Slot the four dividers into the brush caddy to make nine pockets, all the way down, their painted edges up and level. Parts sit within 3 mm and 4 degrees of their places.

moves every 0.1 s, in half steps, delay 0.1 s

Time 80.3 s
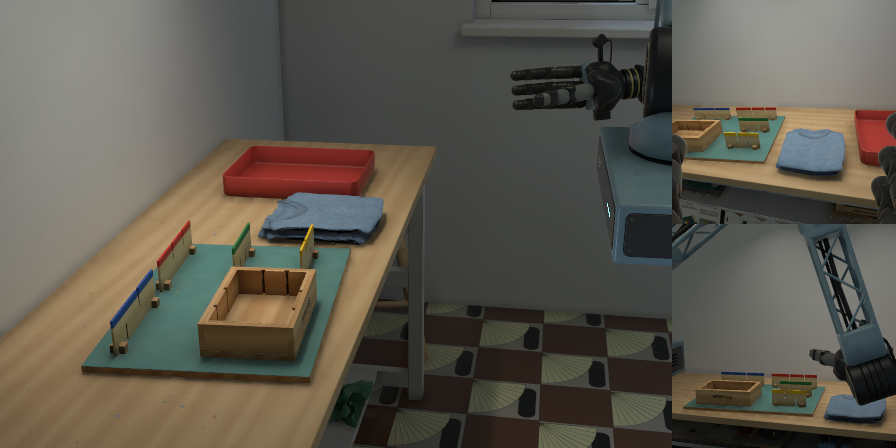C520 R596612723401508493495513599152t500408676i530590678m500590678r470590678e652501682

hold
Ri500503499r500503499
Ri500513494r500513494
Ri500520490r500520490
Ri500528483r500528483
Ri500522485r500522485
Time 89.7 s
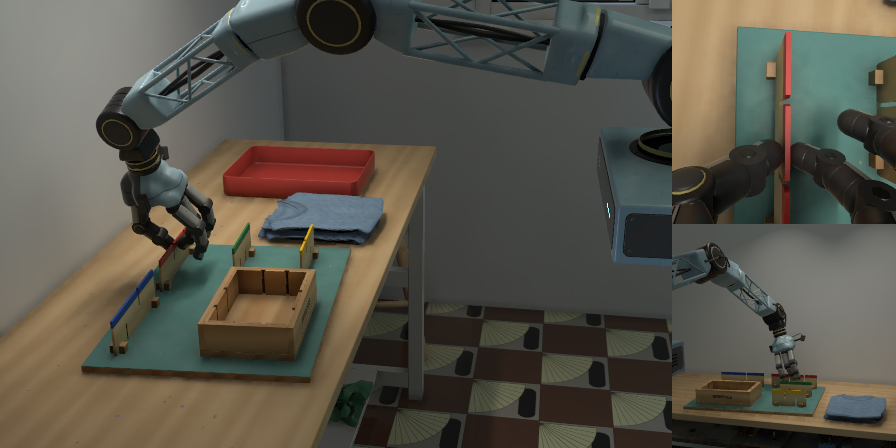C520 R422664673516593532598489483001t500488675i530551678m500512677r470551678e504547604

Rt500504499m500491497
Rt500506498m500490496
Rt500508497m500489495
Rt500509497m500489495
R500496500t500502499i500531500m500498499r500531500
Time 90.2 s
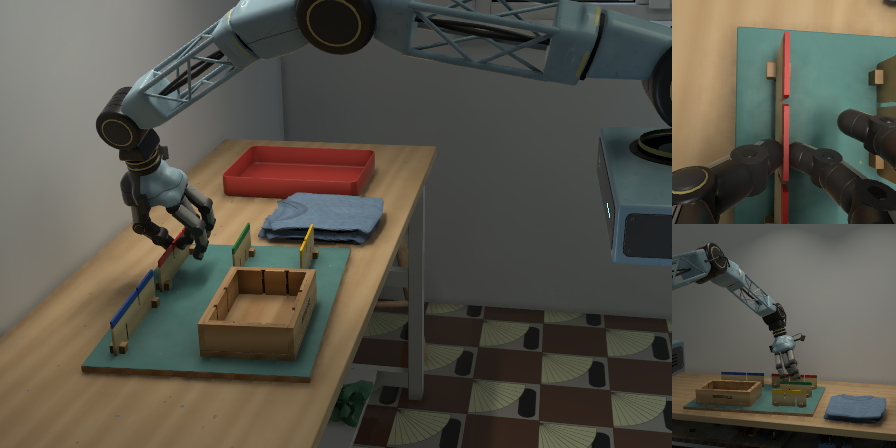C520 R422664673516593532598489483000t500488676i530551678m500511677r470551678e504547604

R500470500t500509496i500569483m500487494r500569483e500486486
R502440498500496500500t500516492i500555487m500476488r500556487e502466469
R512414486500482500500t500518491i500523492m500472485r500523492e511426446
R523406475500466498500i500494504r500494504e521402422
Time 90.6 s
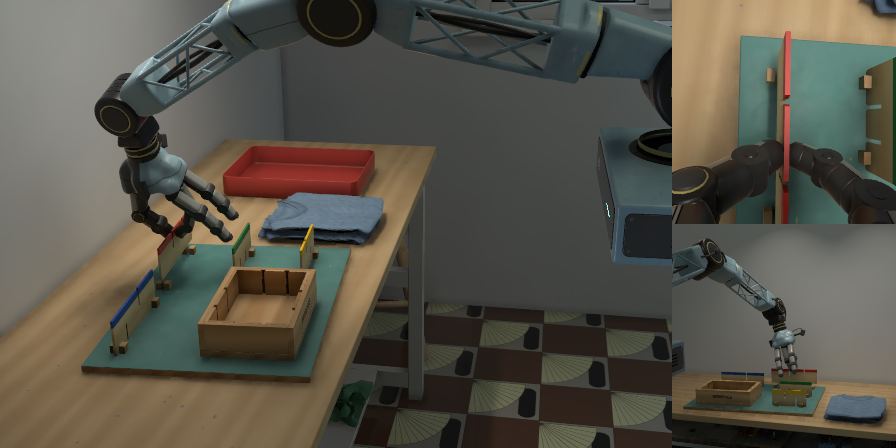C520 R423654672514593533599489488000t500489675i530610668m500510677r470611668e505539598

R533420463502450500500i500492505m500473486r500492505
R538446454502438500500i500492505r500492505
R542470452500434498500i500493503r500494503
R542480454500434498500
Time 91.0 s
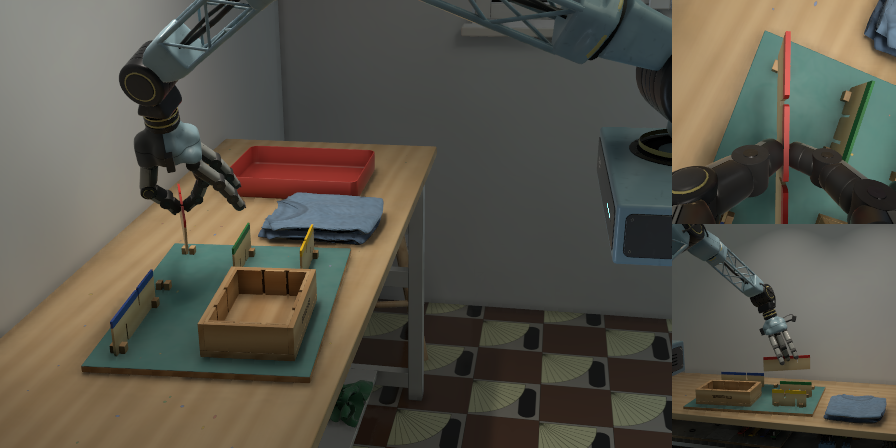C520 R430641664499593536595489529000t500489675i530599674m500510676r470600674e513515586

R542490452500434498500i500496502r500497501
R542494452500434498500i500498501r500497501
R542498454500434500500
R540500454500434500500
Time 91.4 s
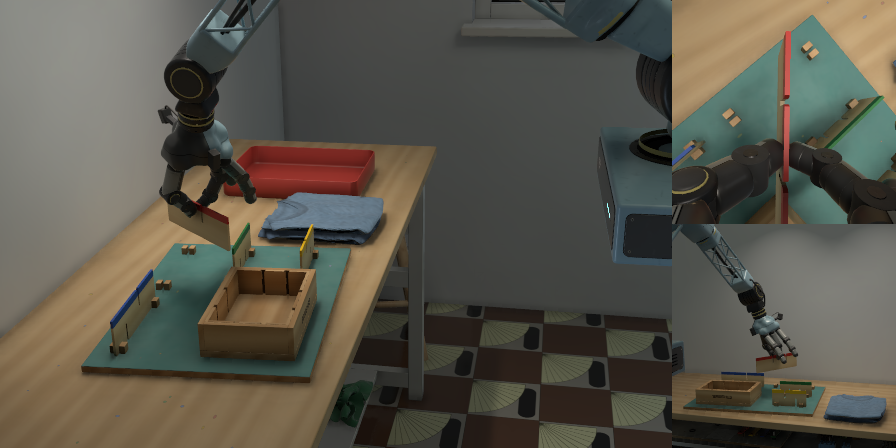C520 R437640655485593534575488566000t500489675i530596676m500510676r470596676e521501586

R540500454498434498500
R540500456498434498500
R541500458498436500500
R539500458498438500500
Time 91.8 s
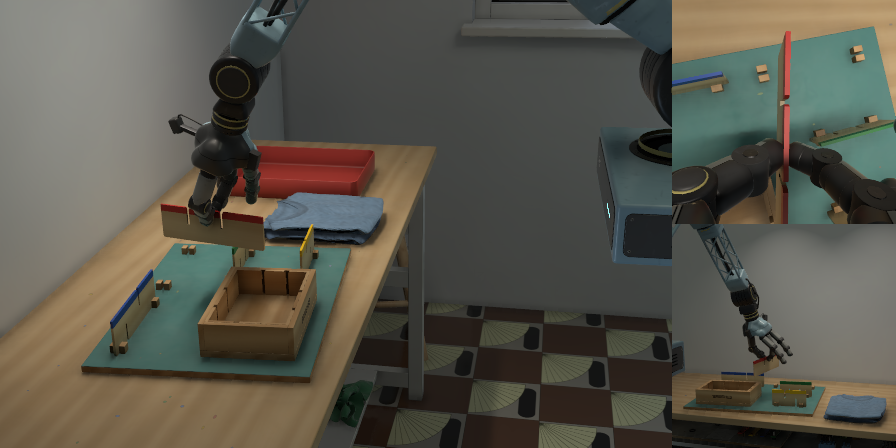C520 R445640646472593524535487593000t500489675i530595676m500510676r470595676e532489596

R537500458498438498500
R537500460498436498500e551480592
R537500460498436500500e549486590
R537500460498438500500e547492592
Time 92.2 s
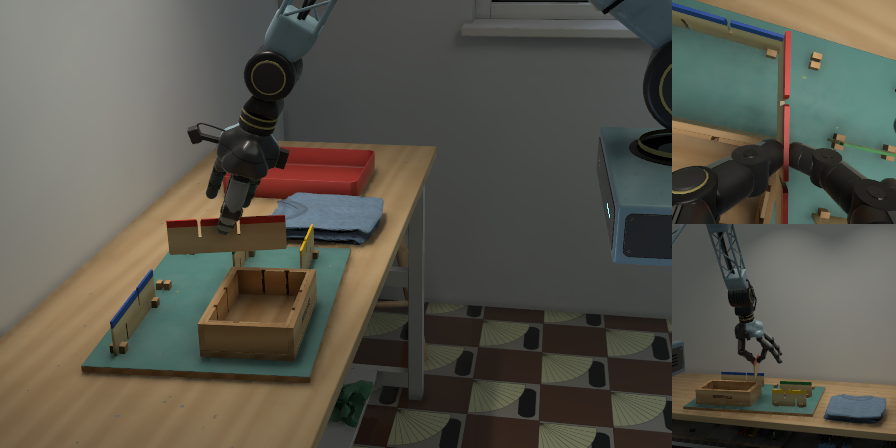C520 R454640635464593508485486598000t500489675i530595676m500510676r470595676e544482615

R535500461498438498500e545500593
R535502463496438499500e543506589
R537502460496436499500e541512589
R537502458498434500500e541520593
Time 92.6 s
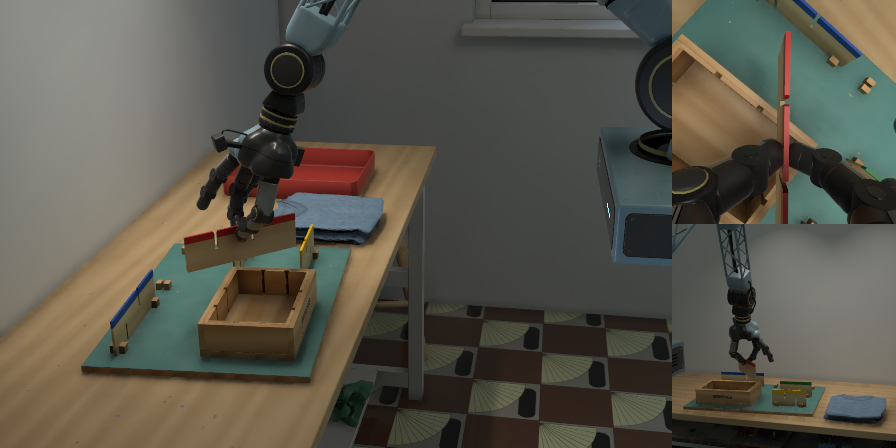C520 R460641627465593494449486585000t500489675i530595676m500510676r470595676e550481626

R537504458498432500500e539526591
R537506458498434498500
R535508459496436499500
R533510459496438499500
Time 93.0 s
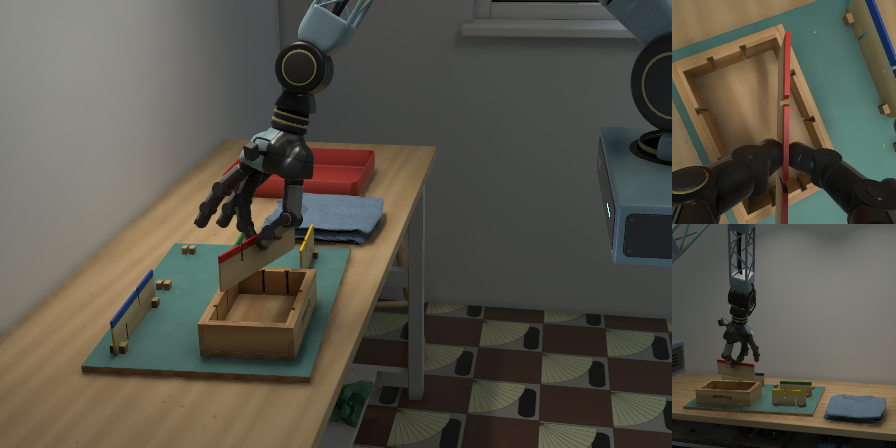C520 R469642617473593477412486546000t500489675i530595676m500510676r470595676e559486645

R528512468498448498500
R519516475498462498500
R510516484498478498500
R506510497
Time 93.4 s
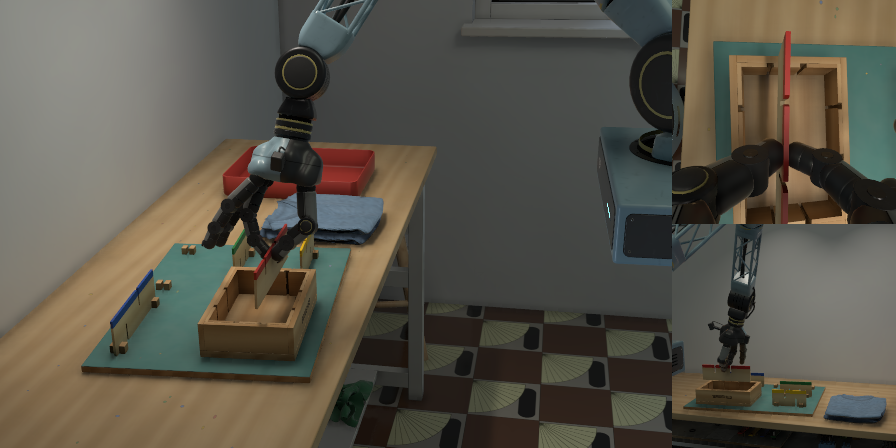C520 R474645611481593469403486518000t500489675i530595676m500510676r470595676e559492653

hold
R502498500500500500500
R500500500i500502499r500502499
Ri500512494r500512494
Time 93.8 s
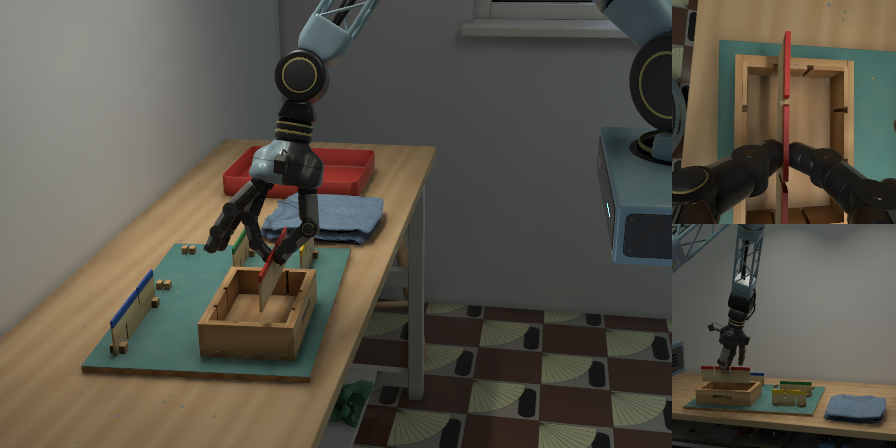C520 R474645611482593469402486517000t500489675i530595676m500510676r470596676e559492654

hold
Ri500512493r500512493
Ri500511493r500511492
Ri500511492r500511492
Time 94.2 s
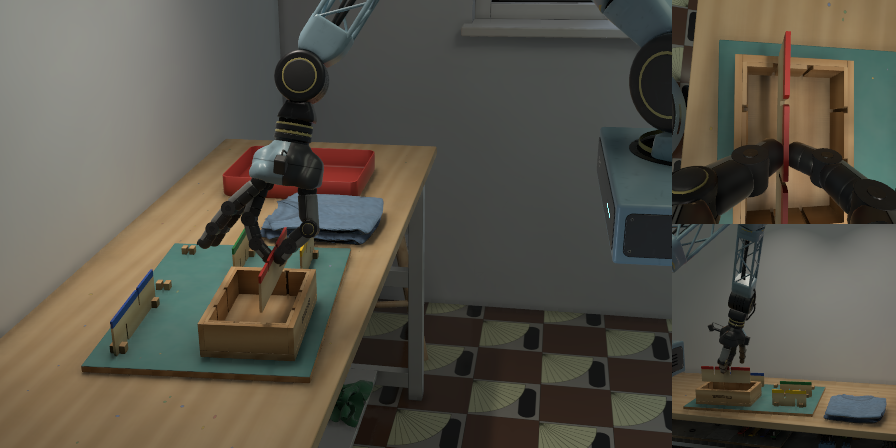C520 R474645611482593469402487517000t500489675i530610668m500510676r470610668e559492654

Ri500511492r500511492
Ri500511491r500508494
Rr500507495
hold
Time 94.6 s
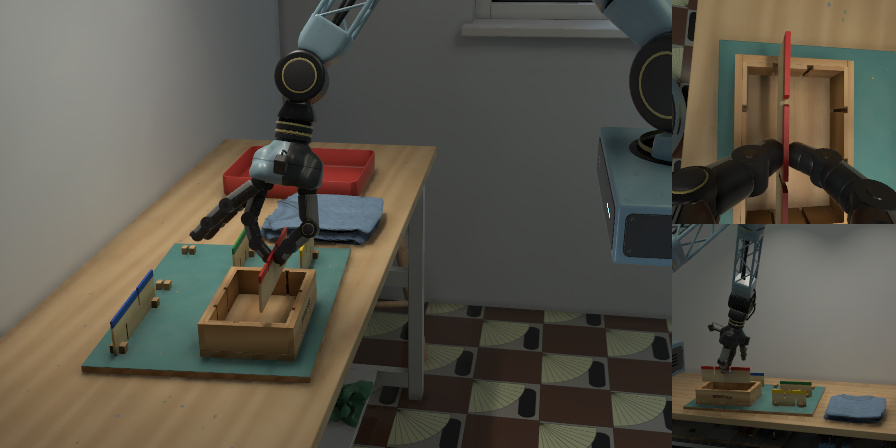C520 R474645611482593469402487517000t500489675i530623658m500510676r470622659e559492654

hold
hold
R500502502498500498500
R501504504494498499500
R499506506494498499500
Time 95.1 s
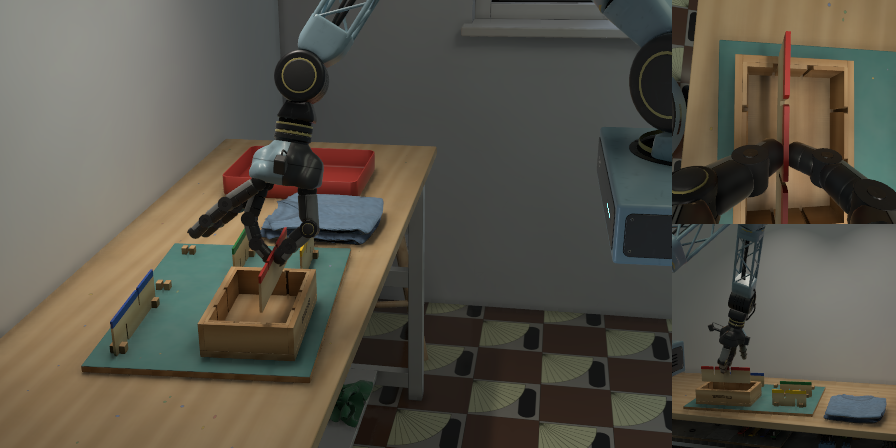C520 R474645611482593468402487517000t500489675i530624657m500510676r470624657e559494656

R499508506494500499500
R499506504494500497500
R501506504494500497500
R501510504
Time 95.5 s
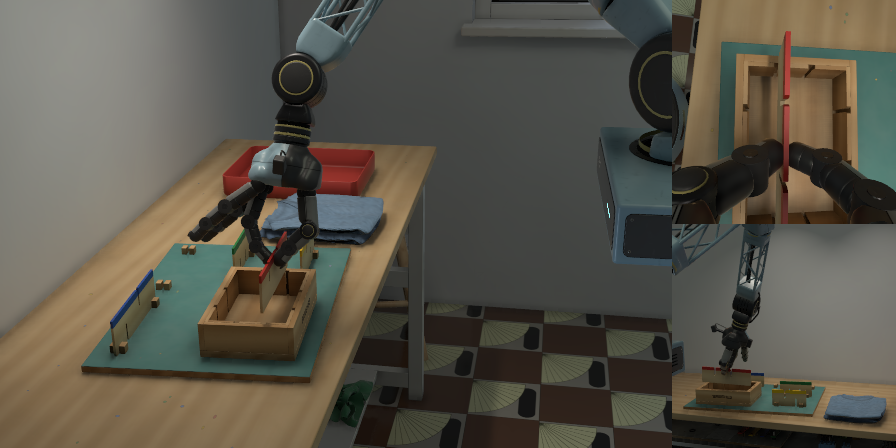C520 R474646612484592464402490517000t500489675i530624657m500510676r470624657e560498660

R500512502
R500512500
R500510500
R500510502
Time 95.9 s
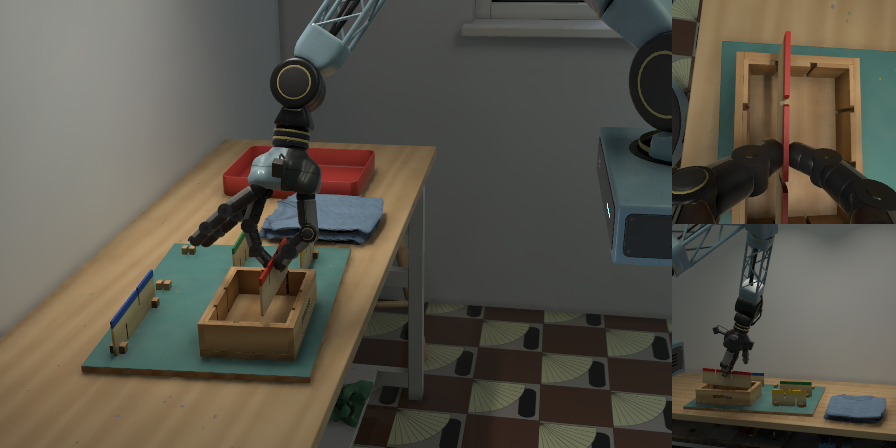C520 R474649612484591463402490517000t500489675i530624657m500510676r470624657e559500661

R500510502
R500510502
R500510502
R500510500502500500500
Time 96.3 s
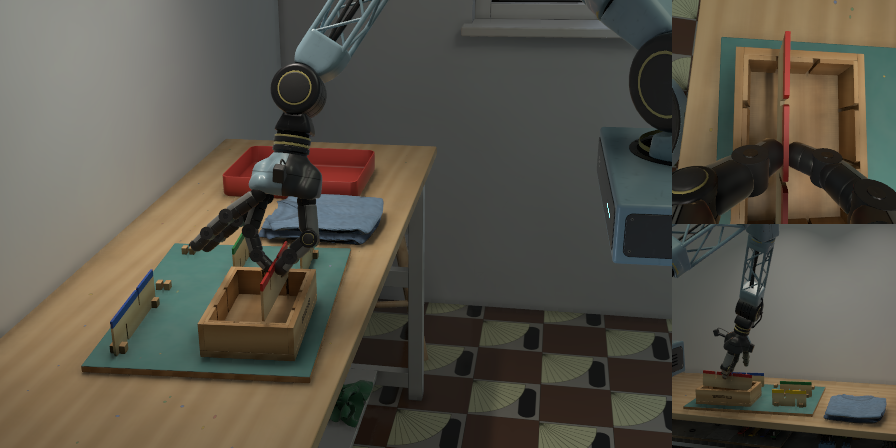C520 R474651613484591463402490517000t500489675i530624657m500510676r470624657e558501662

R500510498504500499500
R499510496506500499500
R499510496506500499500
R499510496506500499500
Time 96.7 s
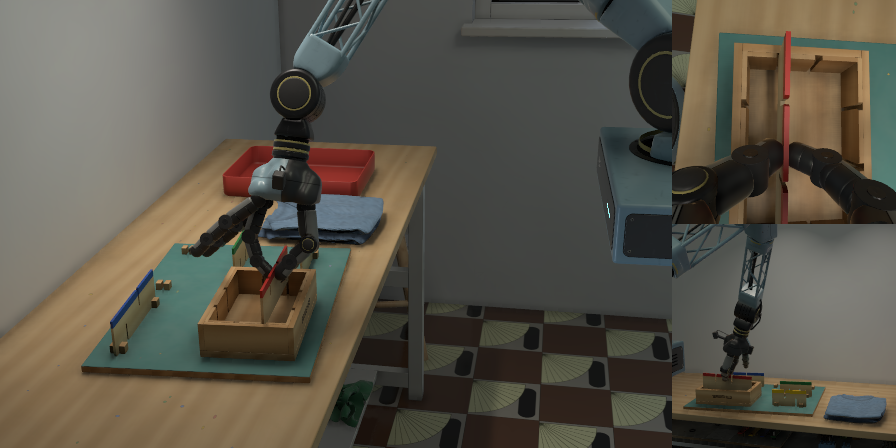C520 R474653612485593465402490517000t500489675i530624657m500510676r470624657e555501659

R499512496
R502510498504500499500
R502510498
R500510498
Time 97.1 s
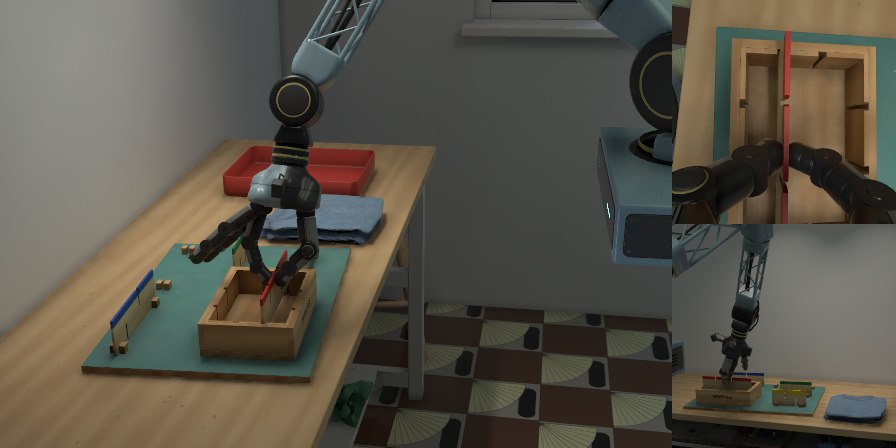C520 R474656612485594468402490517000t500489675i530624657m500510676r470624657e553500656

R500512500
R500512500
R500510500
R500510500
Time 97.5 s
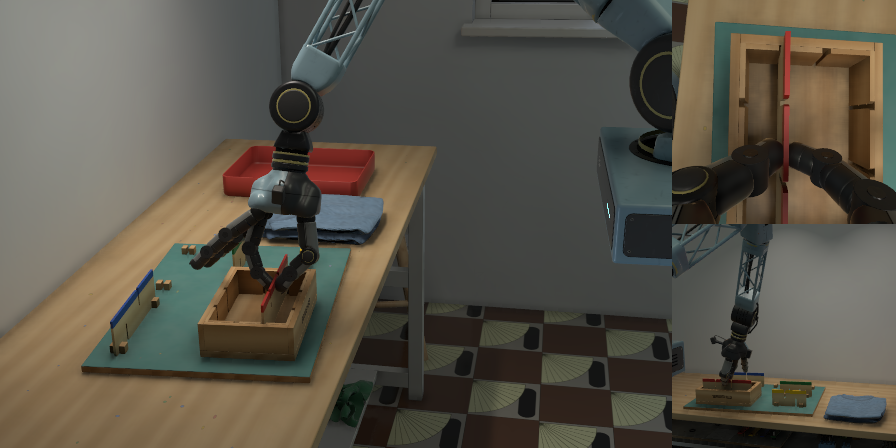C520 R474658612485594468402490517000t500489675i530624657m500510676r470624657e551502656

R500510500
R500512498
R500512498
R500510500
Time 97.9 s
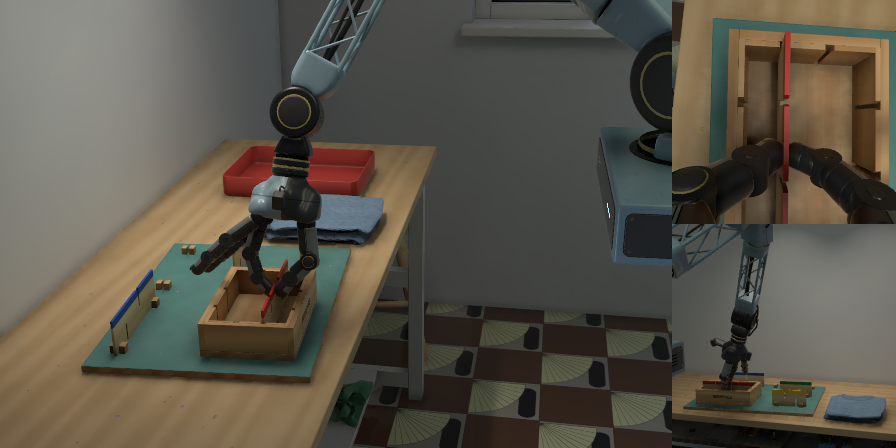C520 R474661612485594468402490517000t500489675i530624657m500510676r470624657e550504656

R500508500
R502506500
hold
hold
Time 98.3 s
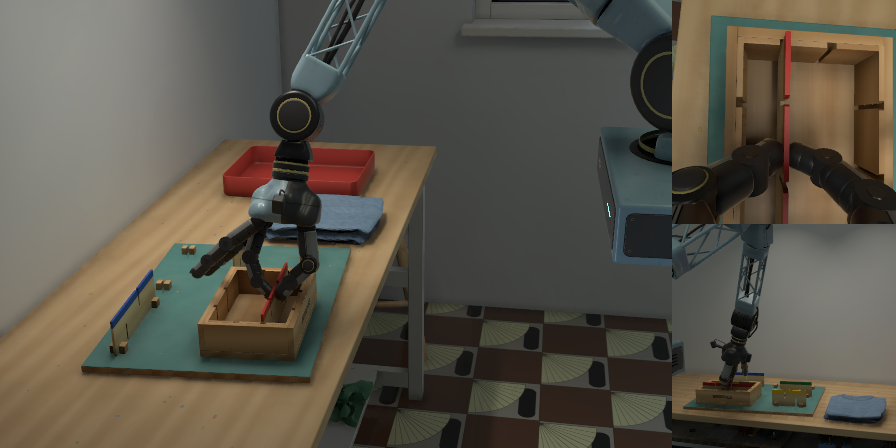C520 R474661612485594468402490517000t500489675i530624657m500510676r470624657e550504656

Rt500516492i500502499m500474487r500503497
R500502500t500508497i500501499m500487495r500501499
R500498500t500499500i500499501m500499500r500499500
R500498500m500501500
hold
Rt500500499m500500499
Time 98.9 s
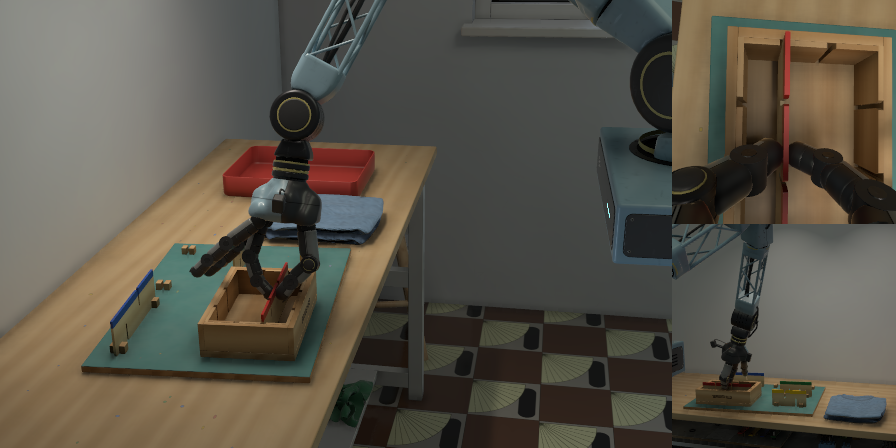C520 R474661612485594468402490517001t500487675i530624657m500512677r470620661e550504656

Rm500500499r500505496
R500496500t500499499
R500474500t500494500m500504500
R501448506t500488501m500510501
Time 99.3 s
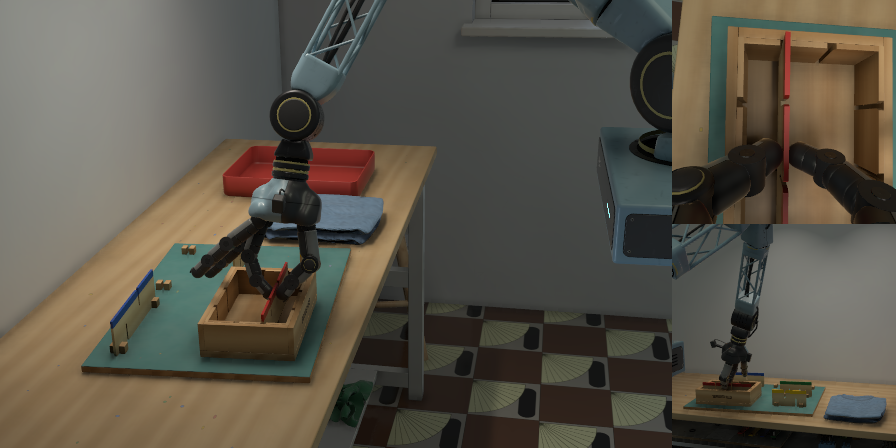C520 R474661612485594468402490517003t500486675i530624657m500513677r470622660e551503656

R506432527502500502500t500486501m500513501r500502498e550460509
R512432555t500488501m500512501r500502498e564464523
R516452585500500502500i500501500m500506500
R518476602501500504500m500503500r500503497
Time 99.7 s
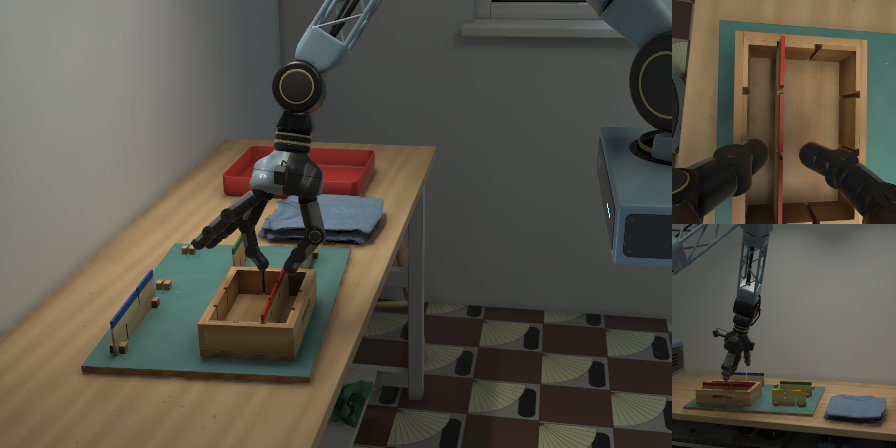C520 R475647619484594469402489517030t500473676i530624657m500526678r470622659e562495660

R522494610501500504500
R522500612503500504500
R522504610r500504496
R519506608503500504500
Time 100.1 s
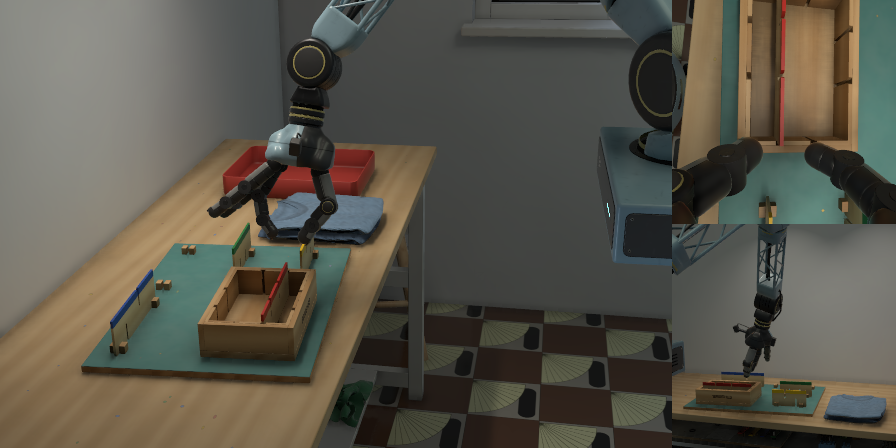C520 R480646642481594471402486516033t500470676i530624658m500527678r470622660e574498670

R519512604
R517518595503502504500
R511526565
R506528540e510528525
